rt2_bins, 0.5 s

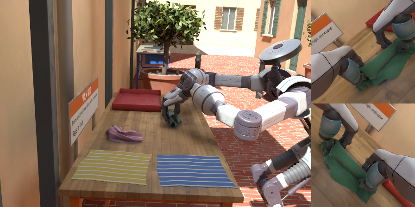R 793 -54 885, 0 -4 -100, 96 27 -1, 25, tips 23 32 154, 29 79 154, 5 76 155. L 796 101 886, 0 -3 -100, -98 22 -1, 0, tips 21 -46 151, 30 -65 153, 6 -62 153. Base. Camera 881 1900 1459, 0 -97 -26, -100 -2 4

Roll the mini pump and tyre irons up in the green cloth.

0 128 128 128 128 128 128 149 127 115 129 128 139 129 128 140 129 128 128 128 128 128 128 158 128 142 130 128 111 130 128 111 129 128 128 128
